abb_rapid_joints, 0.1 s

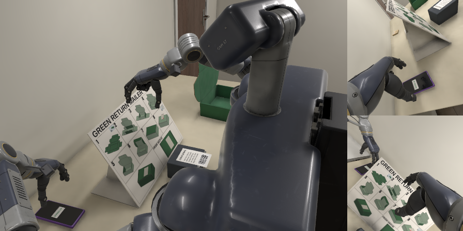R joints 73 96 -55 120 88 -75 32, 437 -200 302, 20 7 -98, 92 34 21, 81, tips 15 -1 124, 24 94 125, 6 95 125, -10 40 66, -21 39 59. L joints 33 75 -66 68 94 -79 -47, 570 110 127, 0 -1 -100, -22 97 -1, 89, tips 15 5 124, 24 -99 126, 6 -99 126, -10 -40 66, -21 -39 60. Torso joints 566. Base. Camera -31 488 742, 39 -76 -51, -89 -45 -2
T_ROB_R: MoveAbsJ [72.8,96.0,-54.9,120.1,88.1,-74.6,32.3], vmax, fine, tool0;
T_ROB_R: g_MoveTo 80.5;
T_ROB_R: Set_thumb [14.6,-1.0,124.1];
T_ROB_R: Set_index [23.5,94.4,125.3];
T_ROB_R: Set_middle [6.3,94.6,125.1];
T_ROB_R: Set_ring [-9.7,40.1,66.0];
T_ROB_R: Set_little [-21.5,39.4,59.2];
T_ROB_L: MoveAbsJ [32.5,74.7,-66.4,67.5,93.8,-79.2,-47.5], vmax, fine, tool0;
T_ROB_L: g_MoveTo 89.4;
T_ROB_L: Set_thumb [15.2,5.5,124.4];
T_ROB_L: Set_index [24.0,-98.9,125.7];
T_ROB_L: Set_middle [6.4,-99.0,125.5];
T_ROB_L: Set_ring [-9.7,-40.1,65.8];
T_ROB_L: Set_little [-21.2,-39.1,59.5];
Set_torso [566.2];
Set_base [0.0,0.0,0.0];

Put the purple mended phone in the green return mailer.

T_ROB_R: MoveAbsJ [72.9,96.0,-54.8,120.2,88.2,-74.7,32.3], vmax, fine, tool0;
T_ROB_R: Set_thumb [14.7,-0.9,124.2];
T_ROB_R: Set_index [23.5,94.6,125.3];
T_ROB_R: Set_middle [6.2,94.8,125.0];
T_ROB_R: Set_ring [-9.8,40.6,66.5];
T_ROB_R: Set_little [-21.0,39.5,58.3];
T_ROB_L: MoveAbsJ [28.4,74.2,-66.5,59.4,94.4,-79.9,-55.8], vmax, fine, tool0;
T_ROB_L: g_MoveTo 89.8;
T_ROB_L: Set_thumb [15.1,5.0,124.4];
T_ROB_L: Set_index [23.9,-99.0,125.8];
T_ROB_L: Set_middle [6.3,-98.5,125.5];
T_ROB_L: Set_ring [-9.8,-40.1,65.5];
T_ROB_L: Set_little [-21.2,-39.5,58.9];
Set_base [-0.1,-0.1,0.0];
